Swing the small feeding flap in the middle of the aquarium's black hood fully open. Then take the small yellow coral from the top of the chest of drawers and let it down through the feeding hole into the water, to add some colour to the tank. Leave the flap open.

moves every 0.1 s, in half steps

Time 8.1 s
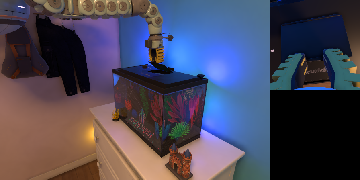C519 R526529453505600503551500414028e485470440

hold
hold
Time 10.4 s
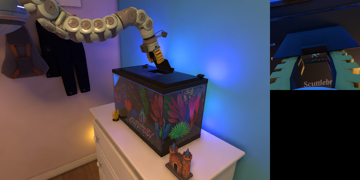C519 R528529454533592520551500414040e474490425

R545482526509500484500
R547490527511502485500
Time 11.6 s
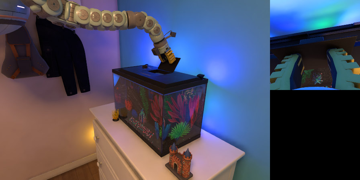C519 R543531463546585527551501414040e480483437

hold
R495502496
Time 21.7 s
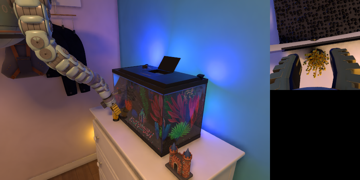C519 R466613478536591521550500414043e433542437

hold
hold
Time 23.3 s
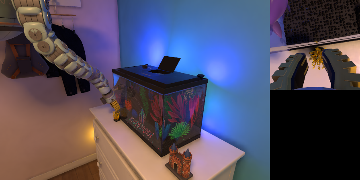C519 R466605478536591521550500414027e433536436

R500500500e497494507
Re498520504
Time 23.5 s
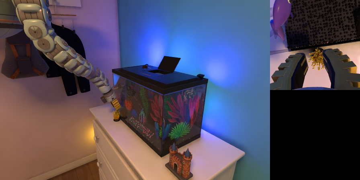C519 R466607479536591521550500414028e433534437

hold
hold
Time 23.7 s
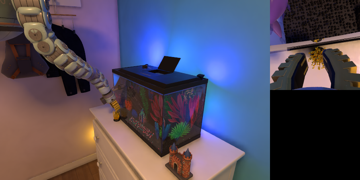C519 R466607478537591521550500414028e433536436

R500500500
R500500500500500500510
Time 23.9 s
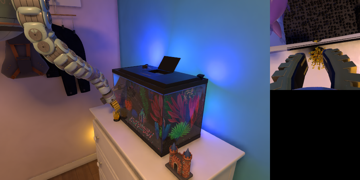C519 R466607479536591521550500414028e433536436

R500500500502500501500
R500502500504500502520
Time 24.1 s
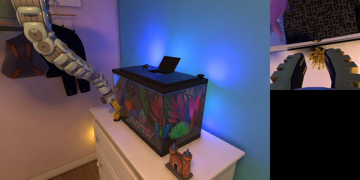C519 R466607479536591522550501414037e433536436

R499504497505500504500
R499504497505500504517
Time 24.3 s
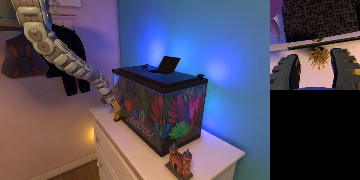C519 R466607478535591523550503414053e434536435

R499504497506500502500
R499506497504500502503
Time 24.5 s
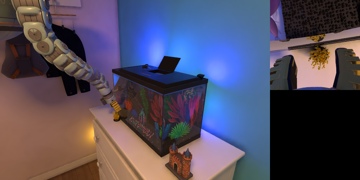C519 R466608478534591525550505414061e434537434

R502514496504500502500
R503524499
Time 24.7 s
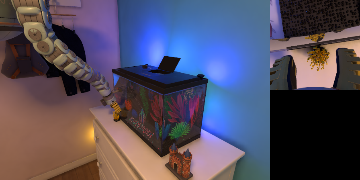C519 R466609478534591526550506414061e434537434

R502530501
R503530497
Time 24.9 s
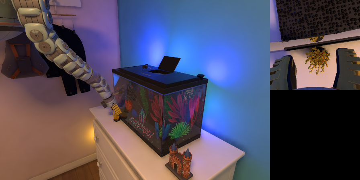C519 R467613478533590527550507414061e432538438

R502522501
hold
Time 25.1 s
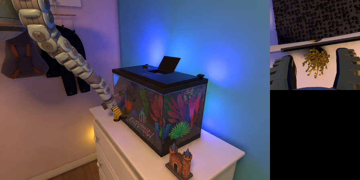C519 R467615478533590526550507414061e432536443

R499502502
hold
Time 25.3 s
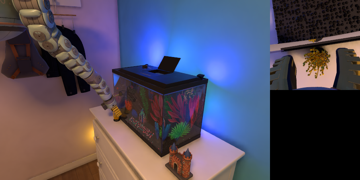C519 R467615478533591526551506414061e432536444

hold
R500500500500500500469
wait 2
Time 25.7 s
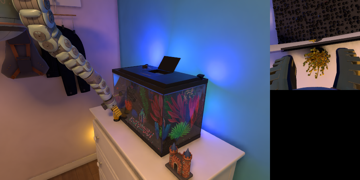C519 R467615478533591526551506414061e432536444

hold
hold
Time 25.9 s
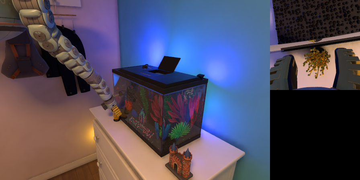C519 R467615478533590526551506414056e432536444

hold
hold
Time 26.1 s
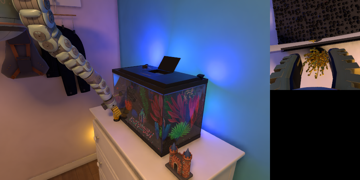C519 R467615478533590526551506414042e432536444

R500500500
hold
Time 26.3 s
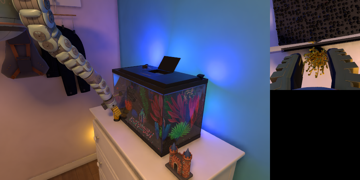C519 R467615478533590526551506414039e432536444

hold
hold
hold
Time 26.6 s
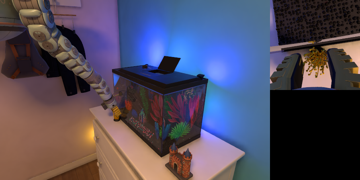C519 R467615478534590526551506414039e432536444

R500498500500500500490
R500488500e503490493
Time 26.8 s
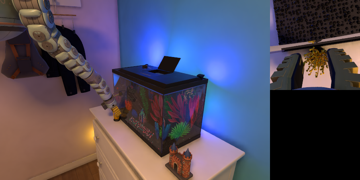C519 R467615478534590526551506414039e432536444

R500472500e503472497
R502460501e500460500
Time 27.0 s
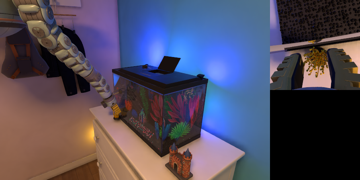C519 R466612478534590526551506414039e432533443

R501462498500500500504e499462502
R501474498e499472502
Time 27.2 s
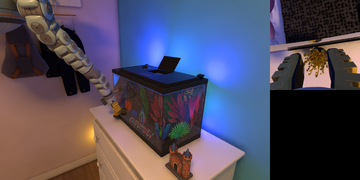C519 R467607478533590526551506414038e432529443

Re501488503
hold
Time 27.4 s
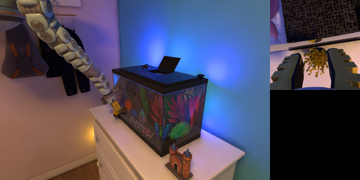C519 R467607478534590526550506414038e432527444

R500500500
hold
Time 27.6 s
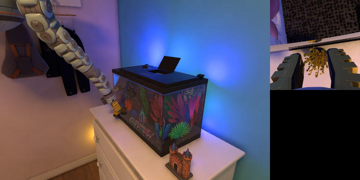C519 R467607478533590526550506414038e432528443

hold
hold
hold
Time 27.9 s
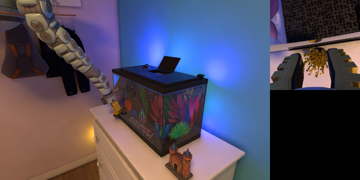C519 R467607478534590526551506414038e432528443

R498490495
R497476492e502506451
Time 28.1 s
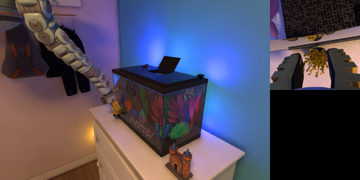C519 R466605477534591526550506414038e432529440

R493466495
R494464499
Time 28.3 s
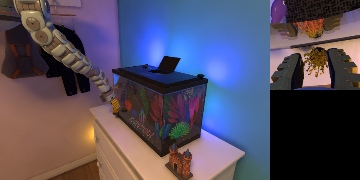C519 R466601476534590526551506414038e433529435

R492462492e530486456
R493456491
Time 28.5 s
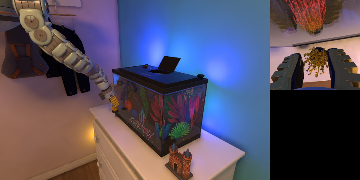C519 R465597475534590526551506414038e436528430

R491452490
R493444491499500502500
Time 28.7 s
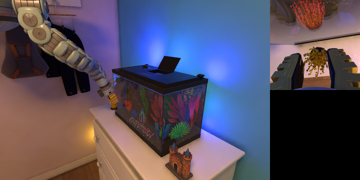C519 R464593475534590526551506414038e439525426

R497432486497500501500
R499420487498500499500
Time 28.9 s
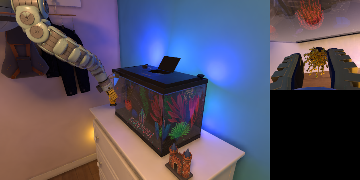C519 R463583473534591526551505414038e442522422

R501414483496500498500
R505408485494500498500
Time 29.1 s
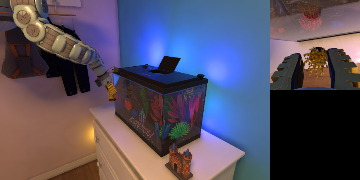C519 R463574471534591524551503414038e444517419

R509404484493502497500e516454487
R511400485493502497500e507470490
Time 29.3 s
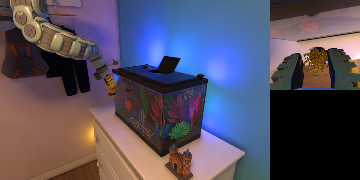C519 R463563469536591522551501414038e446511417

R513394486493502495500e507470494
R513392484493500495500e517458501
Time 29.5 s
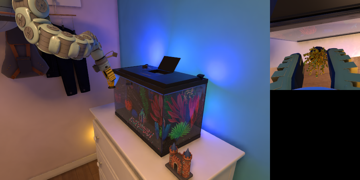C519 R464552467537591520551498414038e447508416

R516392483493500495500e528444506
R518392484493502495500e537432510
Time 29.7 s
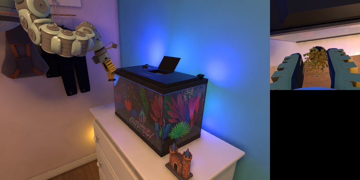C519 R464543465538591518552496414038e449503416

R532398481491502496500e549414508
R553408479488502497500e553404499
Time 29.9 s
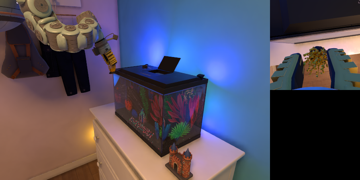C519 R468530463540591514551491415038e454494417

R574426480488502497500e545422496
R592450483492502499500e534460493
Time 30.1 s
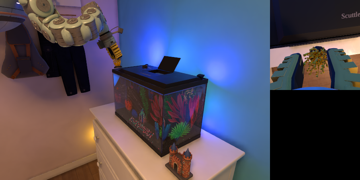C519 R477523461540591511551487415038e459485416

R604472486492502499500e525490502
R610486488490502498500
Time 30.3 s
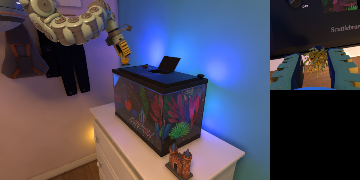C519 R485521459540591508550486415038e462484416

R610494488490502498500
R608496488490500498500e521518537
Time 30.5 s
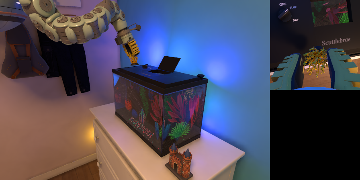C519 R500520458539592503550482415038e464484419

R603498488493500497500
R594500490493502497500e516508553
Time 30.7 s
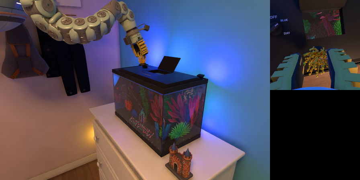C519 R510521456539592501550480416038e466486424

R592496489493502497500e520500561
R585498491493502497500e521490563
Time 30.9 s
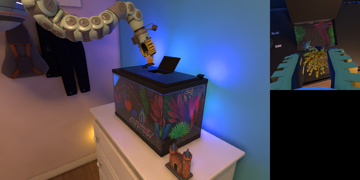C519 R519521455538592498550478416038e468486431

R581500489493502497500e524478560
R569498491493500497500e524470550
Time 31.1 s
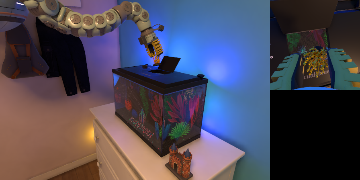C519 R528521454539592496549475416038e471484438

R555496493493500497500
R535498495
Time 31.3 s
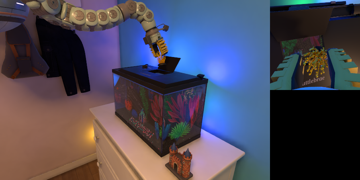C519 R532521454539592493549473417038e473479442

hold
hold
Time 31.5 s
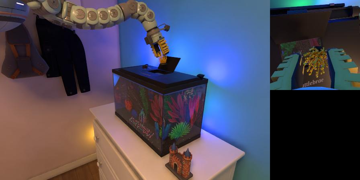C519 R533521454539592493549473417038e474478443

hold
R500502500
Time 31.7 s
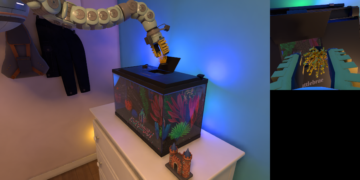C519 R533521453540592493549473417038e474478443

R499522502
R498544504
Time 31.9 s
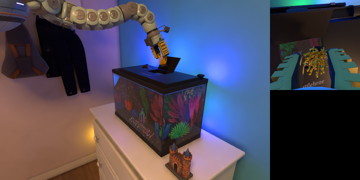C519 R533524454539592493549473417038e474479443

R497558503
R499560502
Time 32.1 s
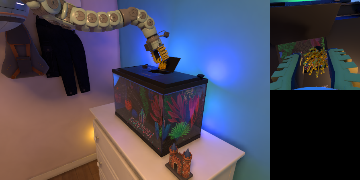C519 R533529454540592493549472417038e474483443

R497564501
R499562502
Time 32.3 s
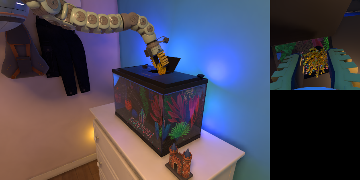C519 R533538454540592493549473417038e474486443

R500562500
R500562500
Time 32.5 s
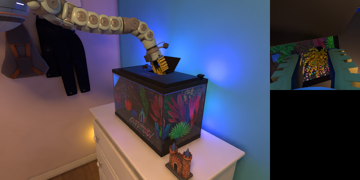C519 R533543454539592493549472417038e474488444

R500556500
R502548501
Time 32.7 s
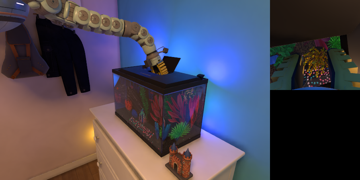C519 R533551454539592493549472417038e475489444

R501540498
R502532496
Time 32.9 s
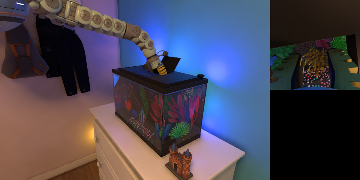C519 R533555454540591493549472417038e476490444

R501520498
hold
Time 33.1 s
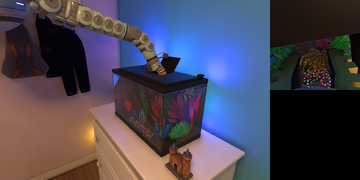C519 R533556454540591493549472417038e477491443

hold
hold
